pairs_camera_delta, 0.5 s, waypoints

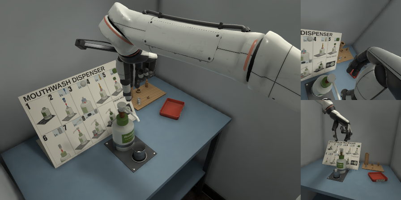R -65 -38 730, -2 79 62, 16 -61 78, 53, tips 22 28 176, 34 101 178, 9 103 177, -14 57 93, -30 55 84. Camera 733, 3 -79 -62

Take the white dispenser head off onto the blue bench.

position x=-38 y=+18 z=+15 rotation rx=-0.3 ry=+8.6 rz=+7.0 grip=-1 thumb thumb_x=+0 thumb_y=+2 thumb_z=+0 index index_x=+0 index_y=+2 index_z=+0 middle middle_x=+0 middle_y=+1 middle_z=+0 ring ring_x=+0 ring_y=+0 ring_z=+1 little little_x=+0 little_y=+0 little_z=+1
